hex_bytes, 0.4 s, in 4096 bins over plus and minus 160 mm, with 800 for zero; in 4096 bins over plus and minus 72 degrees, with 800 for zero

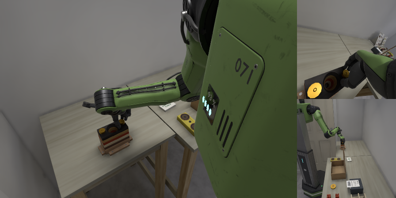R -127 563 556, 0 100 -1, 32 1 95, 33, tips 15 23 124, 24 71 125, 7 72 125, -11 43 58. Base. Camera 686, -1 62 78, 100 2 0

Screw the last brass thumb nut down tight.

7FE7F37FE81580544BA0380080080080080080080080080080D7F2836800800800
